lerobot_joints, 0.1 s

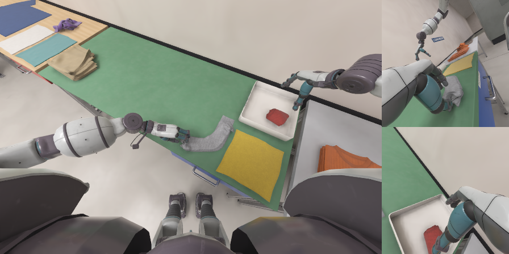R joints 17 95 -27 122 56 -41 47, 535 -482 1025, 0 0 -100, 100 1 0, 119, tips 21 -14 152, 30 128 154, 6 130 155. L joints 40 60 -71 119 118 -30 -80, 365 52 861, -1 -49 -87, 1 87 -49, 40, tips 21 -28 153, 30 -88 154, 6 -88 155. Torso joints 554. Base. Head 0 63. Camera 111 0 1514, 45 0 -89, 0 -100 0
{"right_j1.pos": 17.3, "right_j2.pos": 95.0, "right_j3.pos": -26.8, "right_j4.pos": 121.7, "right_j5.pos": 55.7, "right_j6.pos": -41.1, "right_j7.pos": 47.5, "right_grip.pos": 100, "right_thumb_x.pos": 21.4, "right_thumb_y.pos": -13.6, "right_thumb_z.pos": 151.9, "right_index_x.pos": 29.9, "right_index_y.pos": 128.5, "right_index_z.pos": 154.0, "right_middle_x.pos": 5.6, "right_middle_y.pos": 129.9, "right_middle_z.pos": 154.7, "left_j1.pos": 40.0, "left_j2.pos": 60.3, "left_j3.pos": -71.1, "left_j4.pos": 119.2, "left_j5.pos": 117.9, "left_j6.pos": -30.3, "left_j7.pos": -80.4, "left_grip.pos": 33, "left_thumb_x.pos": 21.0, "left_thumb_y.pos": -28.1, "left_thumb_z.pos": 153.0, "left_index_x.pos": 30.0, "left_index_y.pos": -88.2, "left_index_z.pos": 154.3, "left_middle_x.pos": 6.0, "left_middle_y.pos": -88.3, "left_middle_z.pos": 154.6, "t1.pos": 554.3, "forward.pos": 0.0, "left.pos": 0.0, "turn_left.pos": 0.0, "pan.pos": 0.0, "tilt.pos": 62.9}

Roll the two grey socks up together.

{"right_j1.pos": 17.3, "right_j2.pos": 95.0, "right_j3.pos": -26.7, "right_j4.pos": 121.7, "right_j5.pos": 55.7, "right_j6.pos": -41.1, "right_j7.pos": 47.5, "right_grip.pos": 100, "right_thumb_x.pos": 21.4, "right_thumb_y.pos": -12.9, "right_thumb_z.pos": 152.3, "right_index_x.pos": 30.0, "right_index_y.pos": 128.7, "right_index_z.pos": 154.2, "right_middle_x.pos": 5.6, "right_middle_y.pos": 129.4, "right_middle_z.pos": 154.7, "left_j1.pos": 37.5, "left_j2.pos": 60.6, "left_j3.pos": -68.8, "left_j4.pos": 118.4, "left_j5.pos": 123.9, "left_j6.pos": -30.8, "left_j7.pos": -86.8, "left_grip.pos": 33, "left_thumb_x.pos": 21.2, "left_thumb_y.pos": -27.9, "left_thumb_z.pos": 153.0, "left_index_x.pos": 30.0, "left_index_y.pos": -87.7, "left_index_z.pos": 154.3, "left_middle_x.pos": 6.0, "left_middle_y.pos": -87.8, "left_middle_z.pos": 154.6, "t1.pos": 554.0, "forward.pos": 0.0, "left.pos": 0.0, "turn_left.pos": 0.0, "pan.pos": 0.0, "tilt.pos": 62.9}
